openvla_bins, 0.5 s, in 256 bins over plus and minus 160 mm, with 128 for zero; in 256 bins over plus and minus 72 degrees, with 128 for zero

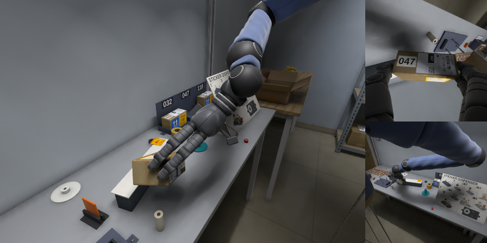R -25 100 468, -65 74 17, -28 -2 -96, 146, tips 0 -89 177, 15 80 179, -15 80 179. Base. Camera 458, -3 -89 -45

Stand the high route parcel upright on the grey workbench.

169 152 188 165 113 126 219 128 128 128 128 128 128 128 128 128 128 128 128
